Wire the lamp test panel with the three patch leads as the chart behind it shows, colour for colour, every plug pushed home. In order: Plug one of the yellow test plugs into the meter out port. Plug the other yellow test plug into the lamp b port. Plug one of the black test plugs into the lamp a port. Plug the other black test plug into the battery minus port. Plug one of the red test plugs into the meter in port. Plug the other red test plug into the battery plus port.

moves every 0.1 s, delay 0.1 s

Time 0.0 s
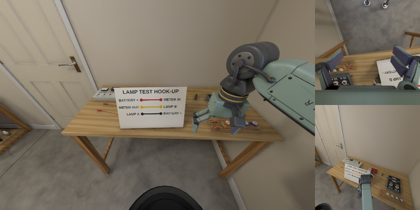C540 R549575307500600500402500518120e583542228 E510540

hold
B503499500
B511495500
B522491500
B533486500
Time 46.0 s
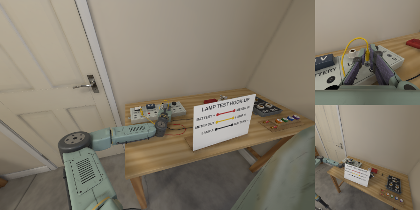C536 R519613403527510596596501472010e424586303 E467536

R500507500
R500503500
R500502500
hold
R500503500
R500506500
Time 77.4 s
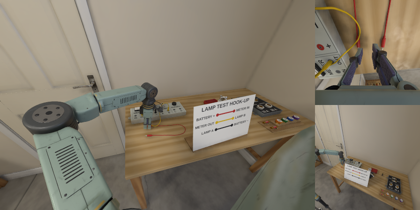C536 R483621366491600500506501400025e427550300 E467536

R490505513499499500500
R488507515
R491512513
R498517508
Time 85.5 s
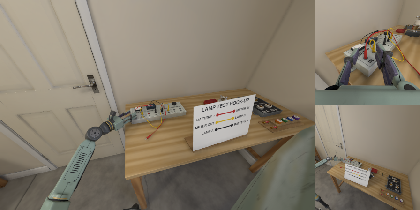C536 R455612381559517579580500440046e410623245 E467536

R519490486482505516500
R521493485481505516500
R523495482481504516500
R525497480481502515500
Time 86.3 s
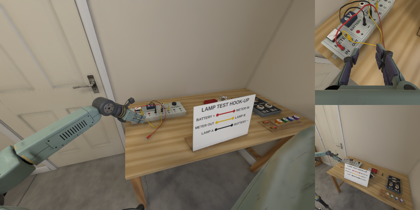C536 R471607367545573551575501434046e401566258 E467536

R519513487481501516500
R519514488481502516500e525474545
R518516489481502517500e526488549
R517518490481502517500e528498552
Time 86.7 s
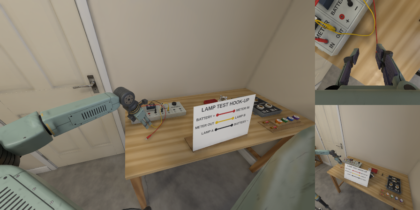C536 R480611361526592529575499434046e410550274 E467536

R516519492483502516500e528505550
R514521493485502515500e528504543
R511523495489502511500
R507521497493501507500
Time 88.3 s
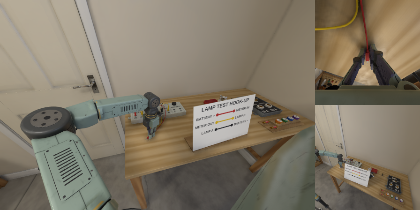C536 R488630354495600494572499431011e424554299 E467536

R500489504501499499500
R502474508503498497500
R506459514507497493500
R509451519510496489500
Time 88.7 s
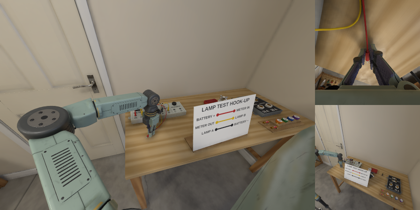C536 R489625355497600495573499432010e424552298 E467536

R510447524512495486500
R509449525513495485500
R508449527514494484500
R506450528516494484500
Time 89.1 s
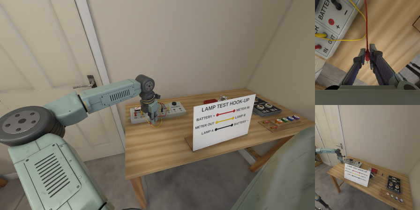C536 R492604364514598512577496437010e421548292 E467536

R502450529518494484500
R498451530520495484500
R491457529521496485500
R484462528522496486500
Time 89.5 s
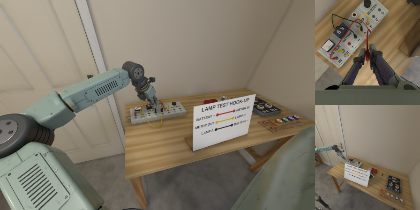C536 R494584376534587536581493442010e416550286 E467536

R478474525523497487500
R475487523523498487500
R475505520523497488500
R477521516523496489500
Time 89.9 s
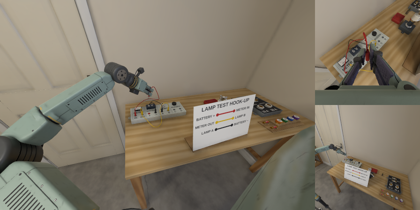C536 R485572387546563562582495443010e408561278 E467536

R485536512522496489500
R494544508520496490500e495569479
R500550505517495491500e503575482
R503550503515495492500
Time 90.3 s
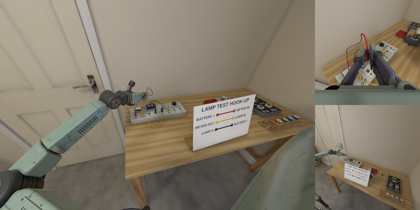C536 R479584393550533580585499447010e403586268 E467536

R505548502512495494500
R506547502510495495500
R506537502507497497500
R504529502504498498500
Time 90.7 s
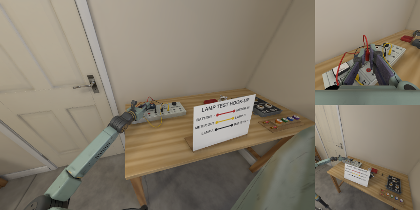C536 R481604394546513588588500453010e411618262 E467536

R501516502
R500506501
hold
hold
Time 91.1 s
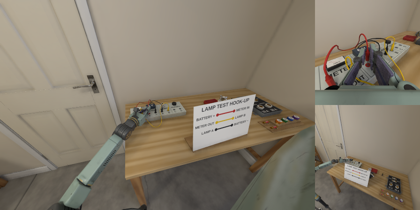C536 R482612394545509589589500455010e416627260 E467536

hold
hold
hold
hold
hold
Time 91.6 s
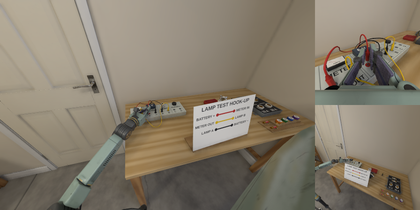C536 R482612394545509589589500455010e415627261 E467536

hold
R502502500
R503504500
R502508500
R501510500
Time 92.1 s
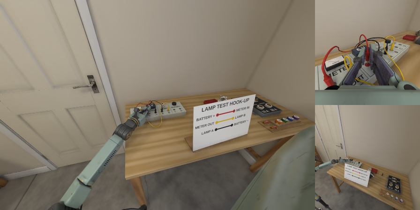C536 R482613394545509589589500455010e416628261 E467536

R500507500
hold
hold
R500506500e498498500
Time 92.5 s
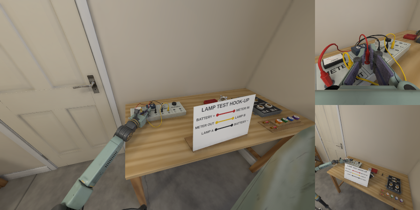C536 R482615394545508589589500455010e417629260 E467536

R500511501e498499499
R500514501
R500514501
R500516501
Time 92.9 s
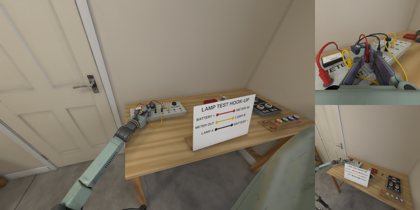C536 R482617394545507589589500455010e416629260 E467536

R500515501
R501514501
R501513501
R500507501
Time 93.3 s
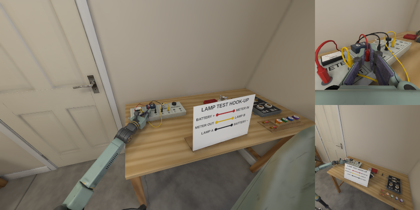C536 R482618395545505589589500455011e417631259 E467536

R500501501
hold
R500500500
hold
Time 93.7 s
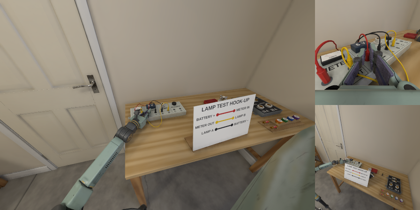C536 R482618394545508589589500455010e417629260 E467536

hold
R500500500500500500513
hold
hold
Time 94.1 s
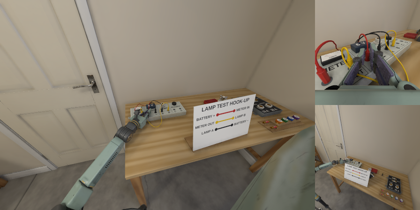C536 R482618394545508589589500455014e417629260 E467536

hold
hold
hold
R498500495
R494499486
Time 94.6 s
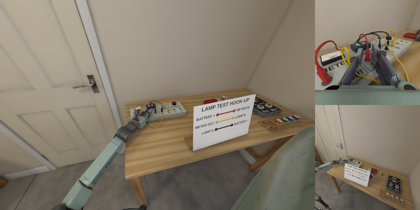C536 R482618394545509589589500455024e417629260 E467536

R489493478
R486483472e484482473
R486474473e483477476
R489468480e485477484
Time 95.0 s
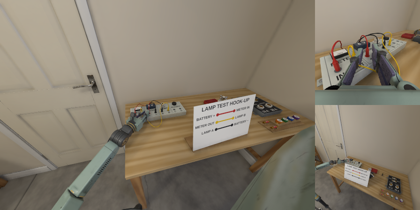C536 R478613385545508589589500455024e413626251 E467536

R493468487
R496473490
R497483494
R499493497
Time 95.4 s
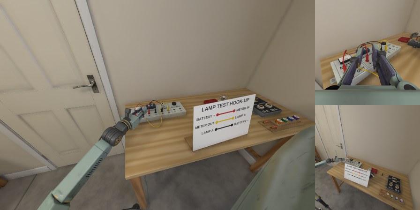C536 R475601379545509589589500455024e408619246 E467536

hold
R500500500
hold
R501496498500500500526
R502489493
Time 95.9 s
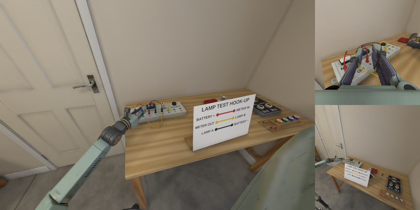C536 R474601379545509589589500455024e408618246 E467536

R503480486
R504473481
R505473481e495488493
R504477485e495488494
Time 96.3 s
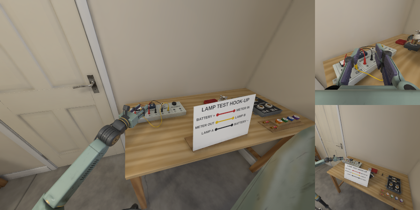C536 R476592373545509589589500455047e407616244 E467536

R502486491e497492497
R501494496e499498499
hold
hold
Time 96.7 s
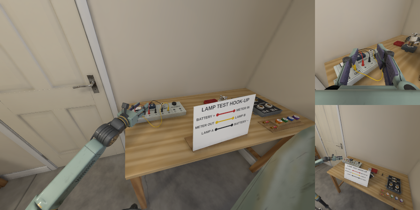C536 R477587369545509589589500455050e406613242 E467536

hold
hold
hold
hold
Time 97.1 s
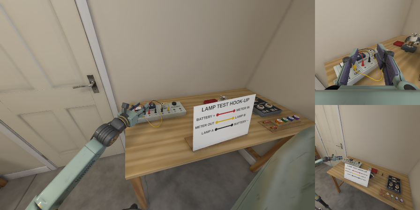C536 R477587369545509589589500455050e405613242 E467536

hold
hold
hold
hold
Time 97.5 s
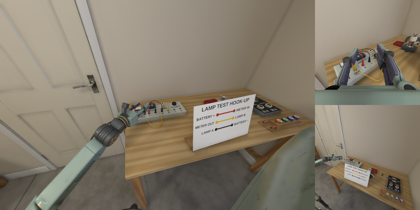C536 R477587369545509589589500455050e405613242 E467536

done
